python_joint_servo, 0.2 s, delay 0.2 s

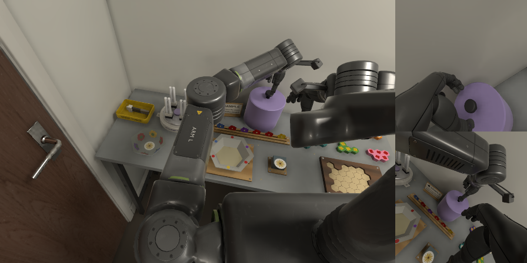R joints 104 42 -77 129 -108 98 -97, 403 -121 278, 0 0 -100, 100 0 0, 96, tips 15 -12 123, 21 106 124, 4 106 125, -13 107 122, -28 104 102. L joints 95 -8 -86 49 61 -69 50, 629 -121 195, 0 0 -100, -98 20 0, 64, tips 15 -7 124, 24 -86 125, 7 -86 125, -10 -40 66, -22 -39 59. Torso joints 280. Base. Camera -50 188 741, 63 -2 -78, 0 -100 3
right.servo_j([1.815, 0.741, -1.341, 2.251, -1.881, 1.711, -1.694])
right.gripper.move(0.096)
right.move_thumb(0.015, -0.012, 0.123)
right.move_index(0.021, 0.106, 0.124)
right.move_middle(0.004, 0.106, 0.125)
right.move_ring(-0.013, 0.107, 0.122)
right.move_little(-0.028, 0.104, 0.102)
left.servo_j([1.651, -0.140, -1.495, 0.851, 1.069, -1.196, 0.869])
left.gripper.move(0.064)
left.move_thumb(0.015, -0.007, 0.124)
left.move_index(0.024, -0.086, 0.125)
left.move_middle(0.007, -0.086, 0.125)
left.move_ring(-0.010, -0.040, 0.066)
left.move_little(-0.022, -0.039, 0.059)
torso.move(0.280)
base.move(0.000, 0.000, 0.000)

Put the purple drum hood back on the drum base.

left.servo_j([1.606, -0.137, -1.510, 0.853, 1.036, -1.163, 0.885])
left.gripper.move(0.031)
left.move_thumb(0.015, -0.024, 0.124)
left.move_index(0.024, -0.068, 0.125)
left.move_middle(0.007, -0.068, 0.125)
left.move_ring(-0.010, -0.040, 0.065)
left.move_little(-0.021, -0.039, 0.060)
